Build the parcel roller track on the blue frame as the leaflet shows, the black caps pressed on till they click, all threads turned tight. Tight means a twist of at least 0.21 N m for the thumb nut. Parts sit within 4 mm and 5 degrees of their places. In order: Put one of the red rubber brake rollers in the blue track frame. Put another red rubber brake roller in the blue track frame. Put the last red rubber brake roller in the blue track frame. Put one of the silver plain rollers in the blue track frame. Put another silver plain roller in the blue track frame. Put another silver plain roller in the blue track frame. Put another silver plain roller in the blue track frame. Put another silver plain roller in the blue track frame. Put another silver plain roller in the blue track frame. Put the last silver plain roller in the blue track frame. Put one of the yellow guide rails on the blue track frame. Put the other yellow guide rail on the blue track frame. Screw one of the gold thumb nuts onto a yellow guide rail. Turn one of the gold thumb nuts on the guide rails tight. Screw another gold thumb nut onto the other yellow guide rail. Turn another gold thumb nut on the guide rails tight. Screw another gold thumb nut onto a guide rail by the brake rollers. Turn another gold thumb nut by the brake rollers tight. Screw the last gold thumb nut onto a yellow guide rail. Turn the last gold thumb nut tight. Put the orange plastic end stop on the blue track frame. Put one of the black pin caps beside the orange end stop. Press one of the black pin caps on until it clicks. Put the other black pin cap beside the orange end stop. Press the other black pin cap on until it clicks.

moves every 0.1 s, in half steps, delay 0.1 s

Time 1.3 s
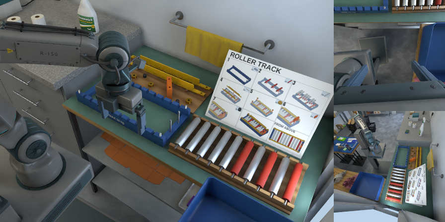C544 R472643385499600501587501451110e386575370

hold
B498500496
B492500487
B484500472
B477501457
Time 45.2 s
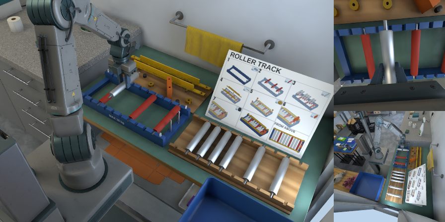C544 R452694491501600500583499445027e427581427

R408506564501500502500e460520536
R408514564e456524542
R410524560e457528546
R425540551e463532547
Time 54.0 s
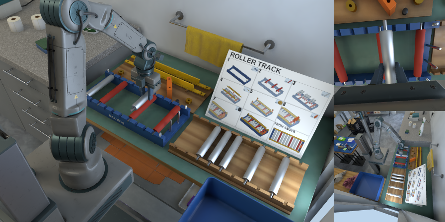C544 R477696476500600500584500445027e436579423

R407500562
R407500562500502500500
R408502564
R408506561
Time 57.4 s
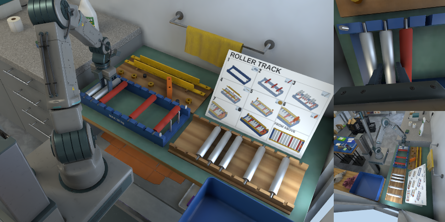C544 R433712504500600500583500444033e418591444

R544458471
R570466453
R589476441
R595486436500498500500
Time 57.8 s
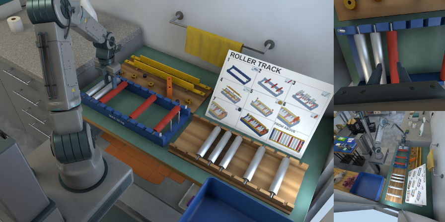C544 R444703497500600500583500444036e425584435

R596494435
R596496435
R596498435
R595500434
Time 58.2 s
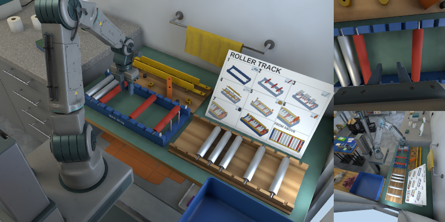C544 R464702484499600500583500444036e434581429

R595500434e532496485
R595500436e531498491
R595500436500498500500e535500493
R596500435
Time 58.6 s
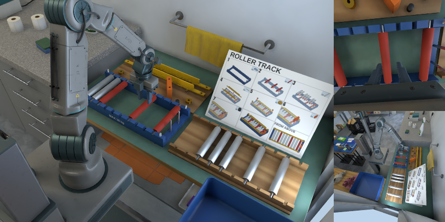C544 R482702472499600500583501445036e440581427

R596500435
R596500435
R596500435
R596500435
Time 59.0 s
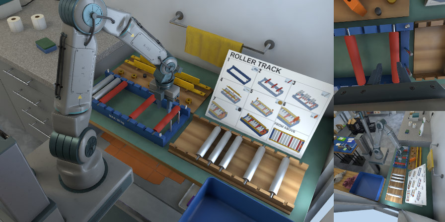C544 R505702457499600500584501445036e452582426

R595500436
R595502436500498497500
R596506435
R594510435
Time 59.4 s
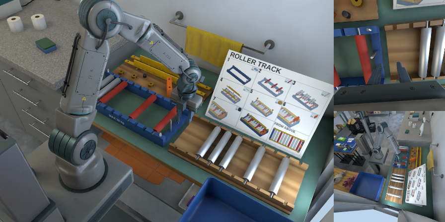C544 R525702444500600501584500446036e463586426

R587518440e563530506
R575524449
R550526466
R526524482500500500500
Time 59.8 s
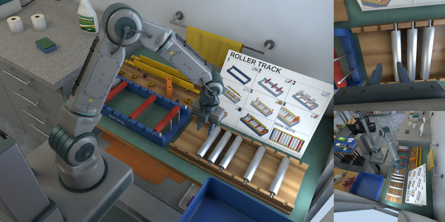C544 R542706433500600501584500446036e476592427

R508514494
R503506500
hold
hold
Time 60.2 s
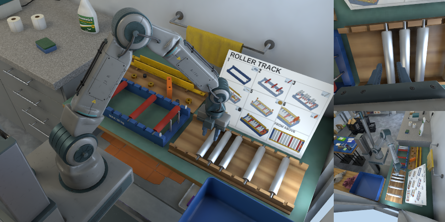C544 R544709432500600501584500446036e478593427

R500508500
R500520500
R500536500
R500544500
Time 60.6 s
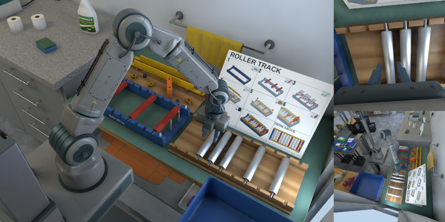C544 R544713432500600501584500446036e480595428

R500536500
R500524500
R500510500
hold
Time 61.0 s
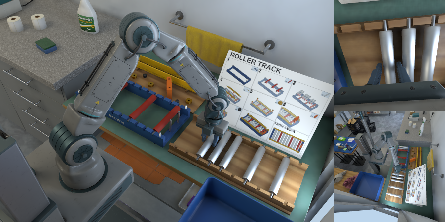C544 R544718432500600501584500446036e483597429

hold
R500500500499500498464
hold
R500500500500500500500
hold
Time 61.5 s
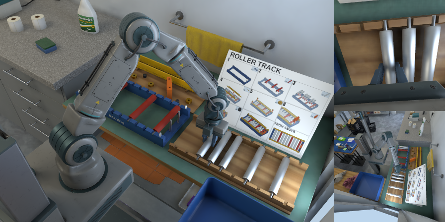C544 R544718432501600500584499446027e482597429

hold
hold
R500490500
R498476501
R496454501
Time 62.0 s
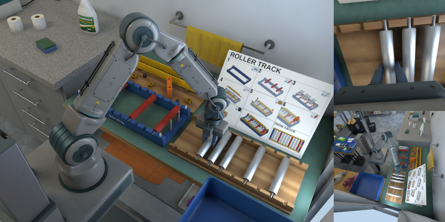C544 R544718432500600500584500446027e482597429

R489438506
R472426519
R449426535
R427438549
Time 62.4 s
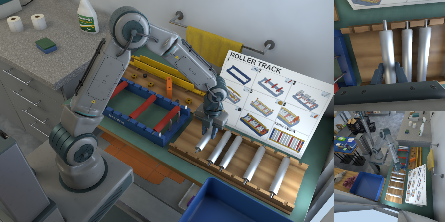C544 R540704434501600500584500446027e470588426

R415456556
R411474562
R408486564
R405494564501502502500e443484499
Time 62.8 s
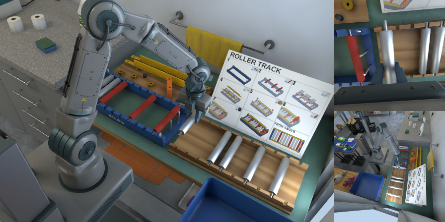C544 R525696444501600500584500446027e459583423

R405496564
R405498564
R407500562
R407500562
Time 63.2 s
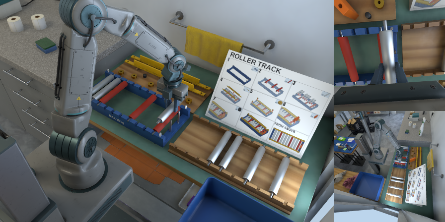C544 R502696459500600501584500445027e446579422

R406498565
R405498564500502500500
R407500562
R407502562
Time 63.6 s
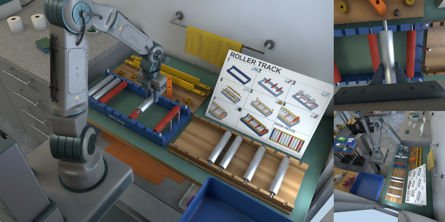C544 R482696472501600500583500444027e439579422

R405504564
R407510562
R410518560
R421530554
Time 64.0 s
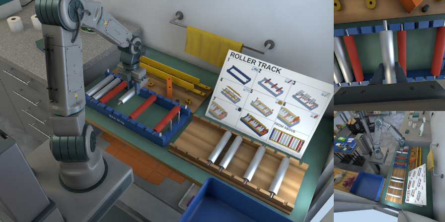C544 R463697485501600500583500444027e432580427

R433540544e470524549
R459540529
R483532514
R497518502501502502500
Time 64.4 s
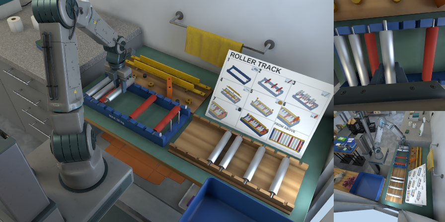C544 R451705493501600500583499445027e428584436

hold
hold
hold
R500508497
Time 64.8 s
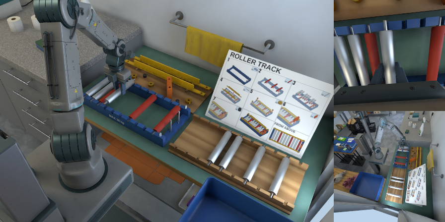C544 R451707493500600501583500444027e428585436

R500520497
R502526499499498498500
R501526502
R500522500500500500500
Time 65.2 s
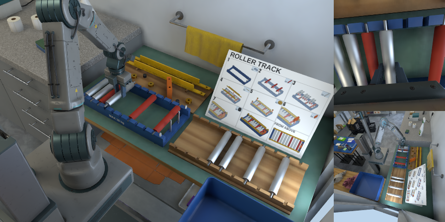C544 R451711492501600500583499444027e428586439

R500518500500500500510
R500508500500500500506
R500502500
hold
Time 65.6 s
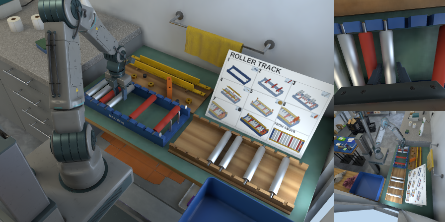C544 R451714493501600500583499444033e428588441

hold
hold
R500490500
R502478499
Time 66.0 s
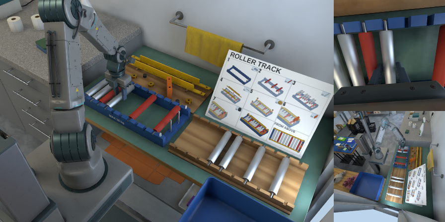C544 R451714493501600500583499444033e428587441

R505466496
R511462491500500500503
R533466477
R559474462
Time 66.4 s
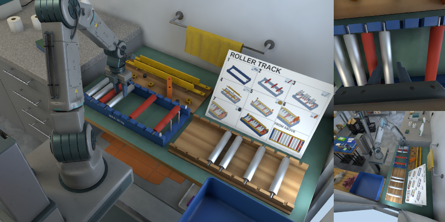C544 R454706490501600500583499445036e429584435

R579482449
R587490440
R589494438
R592496439
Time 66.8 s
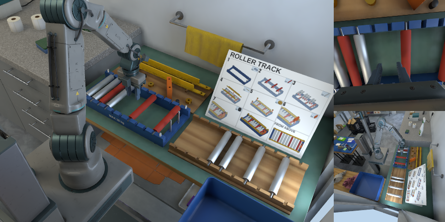C544 R471704479500600500583500445036e437581429

R592498439
R592500439500498500500
R590500440
R590500440e536506497
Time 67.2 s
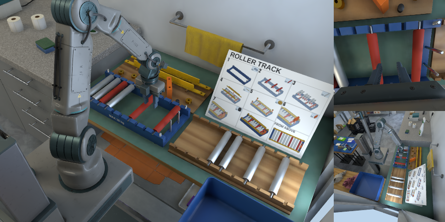C544 R490704467500600501584500445036e445581426

R589500438e536508500
R590500440
R592500439
R592500439
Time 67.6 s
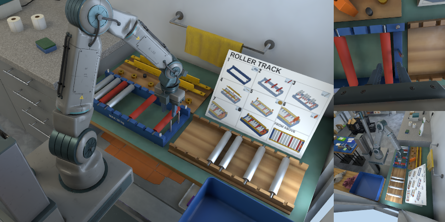C544 R510704454500600500584500445036e454583426

R590500440
R590500440
R590500440
R589502438500498500500
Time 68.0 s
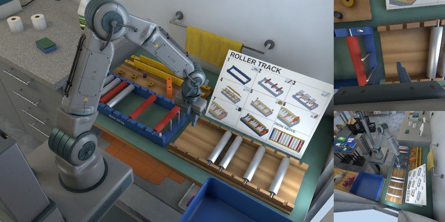C544 R529704442500600500584500445036e465586425

R590504440
R590506440
R583512443e557532499
R569516452
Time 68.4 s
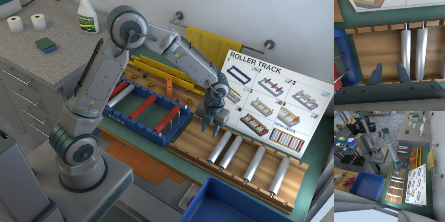C544 R547705430500600501584501446036e478592424

R547518469
R528518484
R511512494
hold
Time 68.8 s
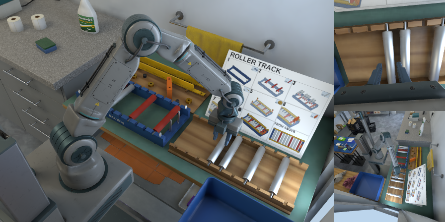C544 R554708425500600501584500446036e485596424

hold
hold
R500510500
R500520500
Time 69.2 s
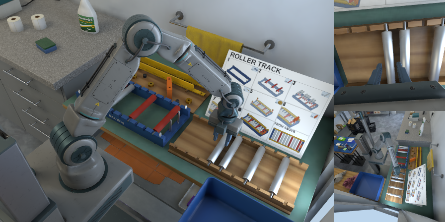C544 R554708426500600500584500446036e485596424

R500534500
R500542500
R498538501
R500524500
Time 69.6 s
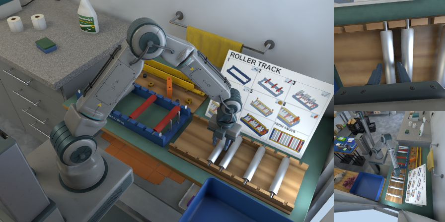C544 R554717426500600500584500446036e488600425

R500512500
hold
R500500500
R500498500500500500464
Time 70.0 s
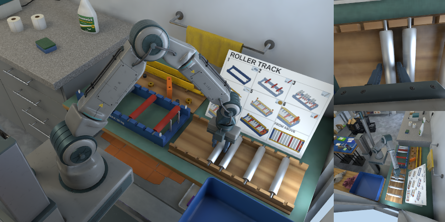C544 R554718426500600500584500446036e489600425

hold
hold
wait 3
R500488500
R500476500
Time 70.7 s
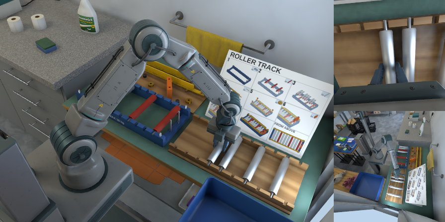C544 R554718426500600500584500446027e489600425

R497454502
R489438506
R469426519
R446426535
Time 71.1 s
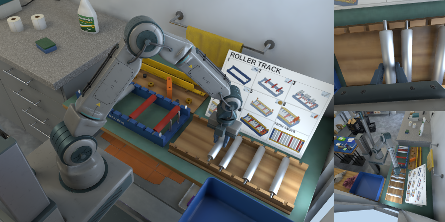C544 R553708426500600500584500446027e482594424

R427438549
R414456559
R408476561
R405486564500502500500
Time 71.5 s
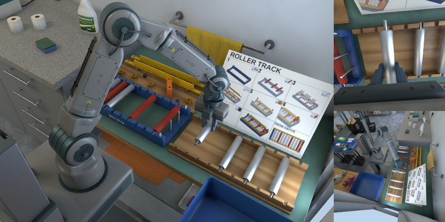C544 R537697437500600501584500446027e466585422

R405494564
R405496564
R405498564e446486502
R405498564
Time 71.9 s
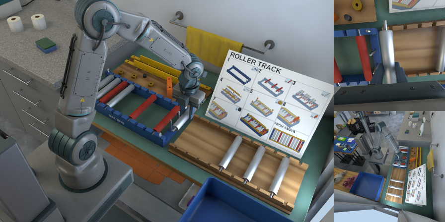C544 R517695450501600500584500445027e453581421

R405500564
R405500564
R405500564
R405498564
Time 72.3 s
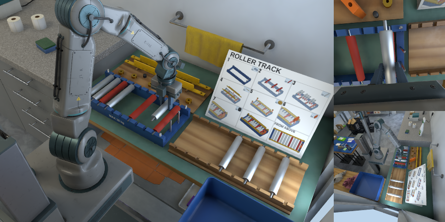C544 R497696463500600500584500445027e444579421

R405502564501502502500
R405504564
R405510564
R408518561500500500500
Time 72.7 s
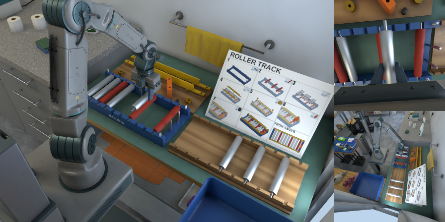C544 R477696476500600500583500444027e438579423

R418532554
R433540544
R458540528
R483530514
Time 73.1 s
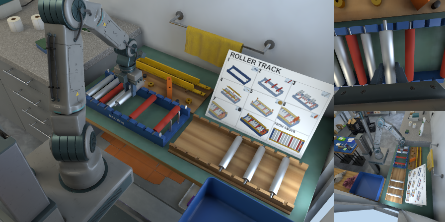C544 R461703486500600500583500444027e434582431

R495516504
hold
hold
R502498499
